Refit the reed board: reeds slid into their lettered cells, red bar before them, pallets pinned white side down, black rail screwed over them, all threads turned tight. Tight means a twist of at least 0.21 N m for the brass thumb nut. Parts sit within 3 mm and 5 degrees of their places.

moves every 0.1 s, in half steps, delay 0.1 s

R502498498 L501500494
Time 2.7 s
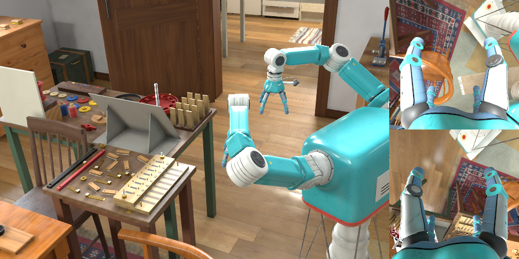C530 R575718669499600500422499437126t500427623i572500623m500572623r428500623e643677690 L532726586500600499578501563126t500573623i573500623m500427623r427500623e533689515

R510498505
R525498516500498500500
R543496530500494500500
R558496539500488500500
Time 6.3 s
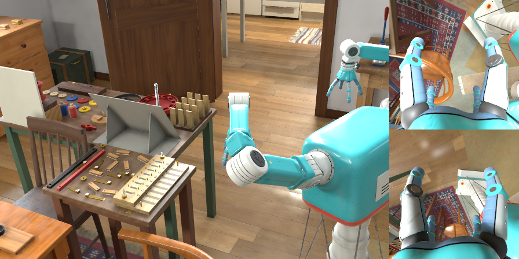C530 R662728710500600500498500400126t500427623i572500623m500572623r428500623e732694709 L532724586500600499578501563126t500573623i573500623m500427623r427500623e533688515

R502462496e493474507 L499464494e508454497
R502454496e493470507 L501456494e514444497
R500448498e491468507 L501450494e516440499
R500450498e491468507 L499452494e516440499
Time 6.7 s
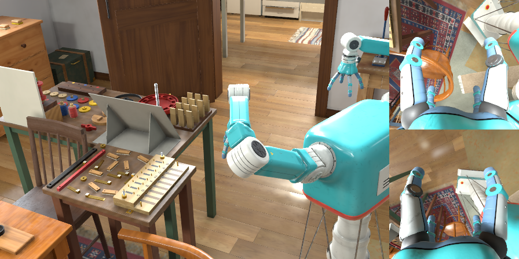C530 R662721710500600500498500400126t500427623i572500623m500572623r428500623e732688710 L532717586500600499578501563126t500573623i573500623m500427623r427500623e533680515

R500454498e493468507 L499456494e514442499
R500458496e492466505 L501458494e512444499
R502458496e494466505 L502458496e510448501
R502460498e494468505 L500460496e508450501
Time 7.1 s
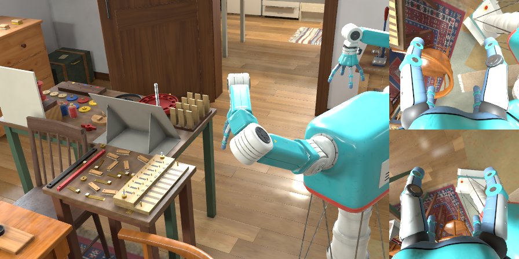C530 R662711710500600500498500400126t500427623i572500623m500572623r428500623e731680710 L532707586500600499578501563126t500573623i573500623m500427623r427500623e536669514

R500460498e495468506 L500462496e508450501
R500458498e493468507 L500460496e508450501
R500458496e493468507 L501460494e508450501
R500458496e492466505 L501460494e508450501
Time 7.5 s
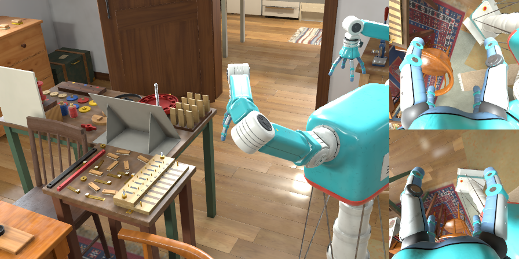C530 R662703710500600500498500400126t500427623i572500623m500572623r428500623e731673710 L532699586500600499578501563126t500573623i573500623m500427623r427500623e537659514

R500460496e494468505 L499462494e506452501
R500460498e493468507 L500460496e506452503
R500460498e493468507 L500460496e506450503
R502456498e493468507 L502458496e506448503
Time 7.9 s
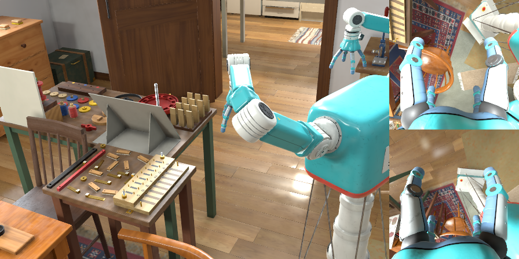C530 R662694710500600500498500400126t500427623i572500623m500572623r428500623e730665711 L532690586500600499578501563126t500573623i573500623m500427623r427500623e538650514

R502456496e492466505 L502458496e506450503
R500460496e492468505 L499460494e506454503
R500464496e493470507 L499464494e504456502
R500460498e493468507 L500462496e504454504
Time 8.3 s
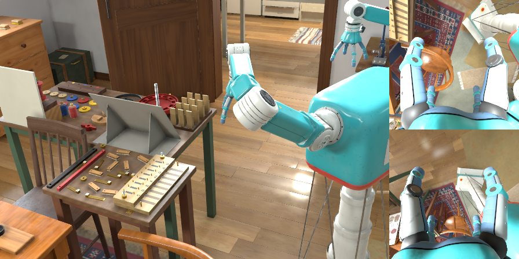C530 R662686710500600500498500400126t500427623i572500623m500572623r428500623e730658711 L532682586500600499578501563126t500573623i573500623m500427623r427500623e538640514

R500458498e493468507 L502460496e504452504
R500458496e493468507 L502458496e504452504
R502458496e493468507 L501458494e504452504
R502456496e493468507 L499460494e504452504
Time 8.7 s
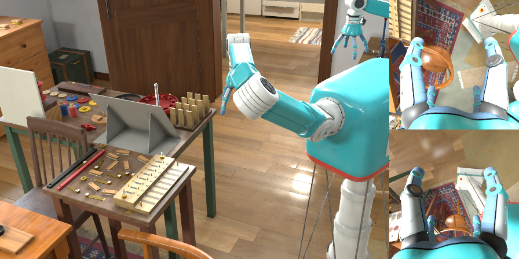C530 R662676710500600500498500400126t500427623i572500623m500572623r428500623e730650712 L532672586500600499578501563126t500573623i573500623m500427623r427500623e538632514

R500456496e491468507 L499458494e504452504
R500458498e491468507 L500460496e502452504
R500458498e493466507 L502458496e502452504
R500456496e493466507 L502456496e502452504
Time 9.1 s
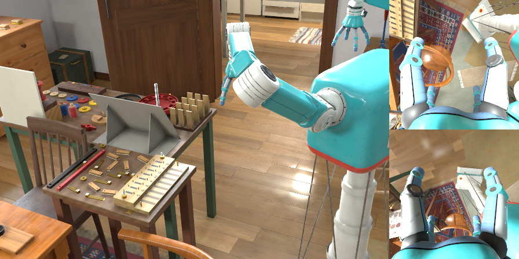C530 R662668710500600500498500400126t500427623i572500623m500572623r428500623e729643712 L532664586500600499578501563126t500573623i573500623m500427623r427500623e539623514

R502456496e491470507 L501458494e502452504
R502458496e491470507 L499460494e502452504
R500464496e493472507 L499464494e500454504
R500472496e493478507 L501474494e500462504
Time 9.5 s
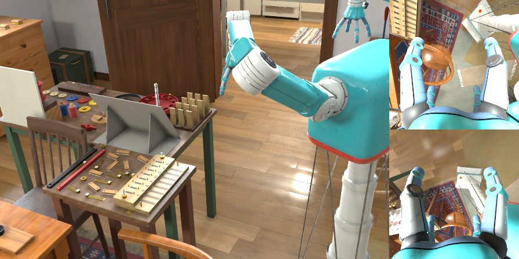C530 R662659710500600500498500400126t500427623i572500623m500572623r428500623e729635713 L532655586500600499578501563126t500573623i573500623m500427623r427500623e538614514

R500478496e491488507 L502480496e500472504
Re491500507 Le502482504
R502494498 L499494494
hold
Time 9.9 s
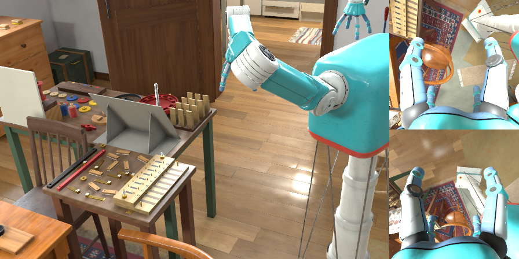C530 R662656710500600500498500400126t500427623i572500623m500572623r428500623e728632714 L532652586500600499578501563126t500573623i573500623m500427623r427500623e538609514

hold
R500494496
hold
B502500499
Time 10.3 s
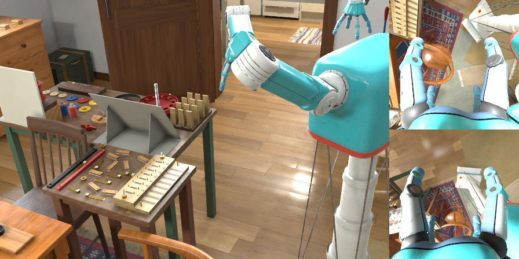C530 R662656710500600500498500400126t500427623i572500623m500572623r428500623e728632714 L532652586500600499578501563126t500573623i573500623m500427623r427500623e538609514

B508500496
B516500492
B525500486
B534500482
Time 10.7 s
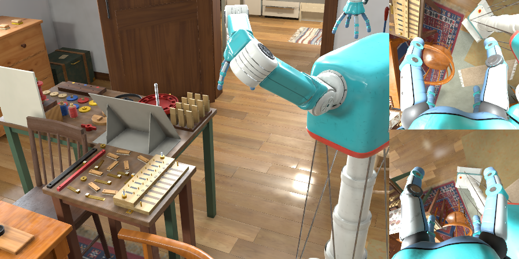C530 R661655711500600501497501400126t500427623i572500623m500572623r428500623e726632717 L531651587500600499578501562126t500573623i573500623m500427623r427500623e535608518

B541500478
B548500474
R496498496 B555499465
L475508513 B561498459
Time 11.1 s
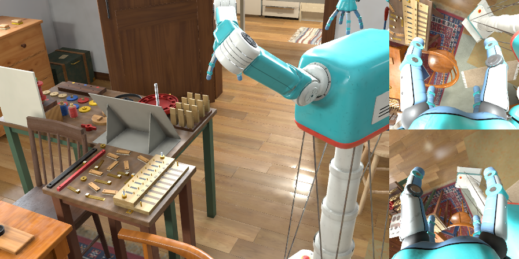C530 R657655726499600501493501400126t500427623i572500623m500572623r428500623e719633728 L521650608499600500581501559126t500573623i573500623m500427623r427500623e523608536

B566498456
B569498454
B569499456
B569497452
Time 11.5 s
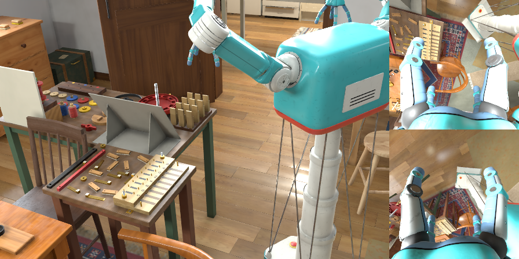C530 R653656750499600500484500401126t500427623i572500623m500572623r428500623e711633746 L507650644498600499586502551126t500573623i573500623m500427623r427500623e503604572

L460514506 B568498455
B569498456
R505494480 L507496481 B566498454
L521492462 B561497458
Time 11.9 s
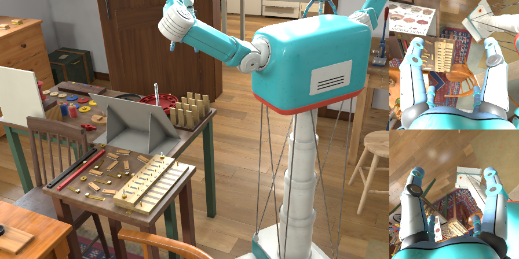C530 R644656774501600499476499403126t500427623i572500623m500572623r428500623e705633764 L489652683500600497590501545126t500573623i573500623m500427623r427500623e480610608

L532482432 B557495459
L532480425 B553492458
L535466448e530448505 B546490466
L521464483513502499500e526454506 B530492476
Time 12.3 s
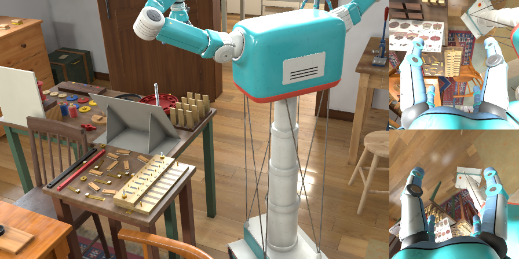C530 R644655791501600501466501406126t500427623i572500623m500572623r428500623e711629770 L480655716499600493594503535126t500573623i573500623m500427623r427500623e460618642

L497478479e530446503 B523492493
R485498510 B519490517
B512490517
L503498496
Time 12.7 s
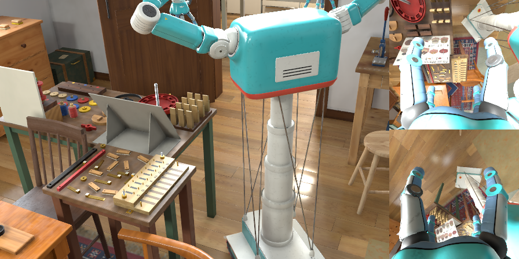C530 R647656798500600500459500409126t500427623i572500623m500572623r428500623e713631771 L479652733500600498596501528126t500573623i573500623m500427623r427500623e452618665

Le530450501 B500490514
L500498478 B499492508
B500492511
B501492520
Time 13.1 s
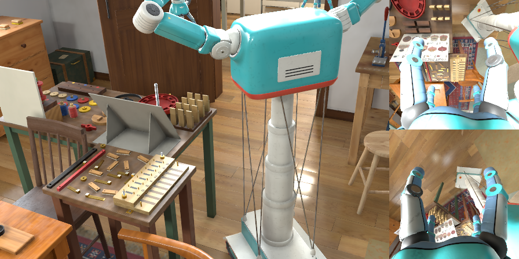C530 R645655798500600500462500407126t500427623i572500623m500572623r428500623e710631777 L479651728499600499595501531126t500573623i573500623m500427623r427500623e455616660

L498500490500498500500 B501492528
B500493531
R501496491 B500495531
R501498497 B500496535
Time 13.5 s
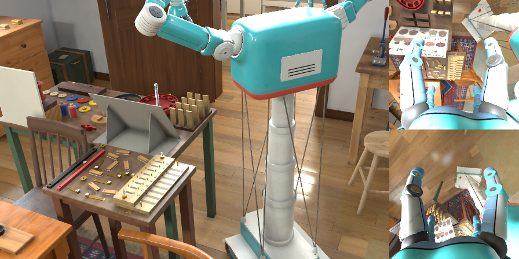C530 R638655803500600500470500405126t500427623i572500623m500572623r428500623e705631786 L478652720499600499592501539126t500573623i573500623m500427623r427500623e459616651

L501498491 B501498541
B501499545
B501501549
R500496494 B500503552
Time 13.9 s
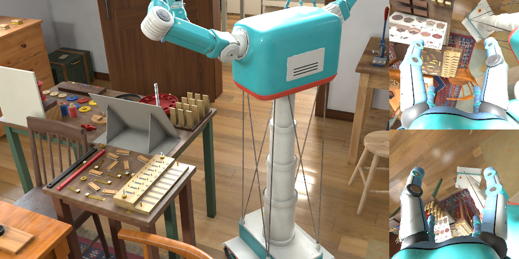C530 R625656810500600500482500402126t500427623i572500623m500572623r428500623e695631799 L478652707500600498587501550126t500573623i573500623m500427623r427500623e466616637

B500506556
R500498498 L502498487 B501508559
L492500503 B501511558
R476506522498498498500 L478506522e515478505 B500510563
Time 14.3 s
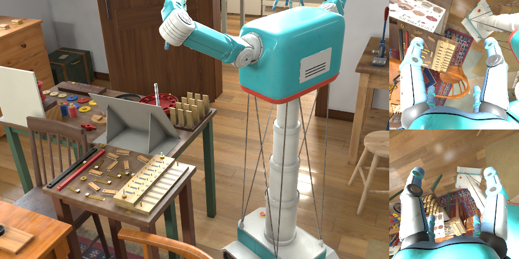C530 R609655811499600501499501400126t500427623i572500623m500572623r428500623e676632817 L482651683499600499577501564126t500573623i573500623m500427623r427500623e481613618

L483504517500500500500e514480505 B500508565
Le510486504 B500508571
B499512569
B498515570
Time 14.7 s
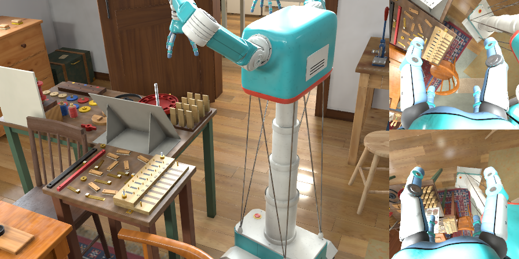C530 R583655815500600500520500402126t500427623i572500623m500572623r428500623e648633833 L485651665499600499562501579126t500573623i573500623m500427623r427500623e503609599

B497514578
B496514583
B497517582
B497521580
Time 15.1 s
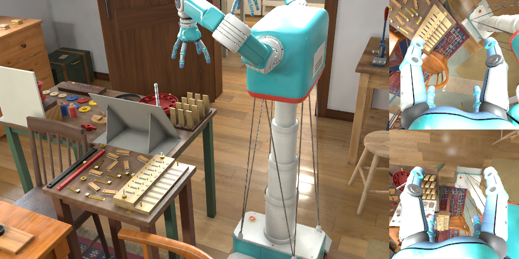C530 R558655812500600500540500408126t500427623i572500623m500572623r428500623e616632843 L492652644500600499544501590126t500573623i573500623m500427623r427500623e527609582

B497522582
R494498495 B497522588
B498524591
L505494503 B500527585
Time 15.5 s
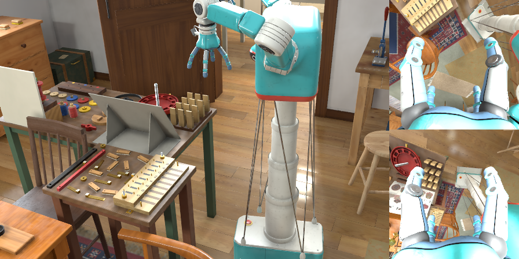C530 R529655799500600500564500423126t500427623i572500623m500572623r428500623e580632846 L512652620500600499518501598126t500573623i573500623m500427623r427500623e558609571

B501529588
L495502493 B502530592
B506532601
B513536600
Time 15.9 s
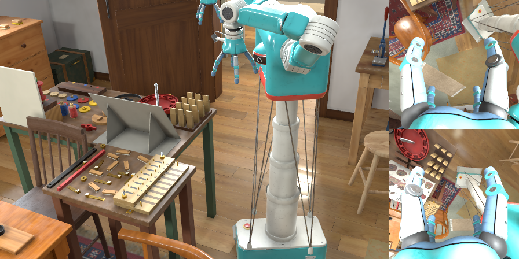C530 R512656786500600500578500437126t500427623i572500623m500572623r428500623e550632841 L531652607501600499498501600126t500573623i573500623m500427623r427500623e591609569

B516539604
B511536595
B505528562
B503524559
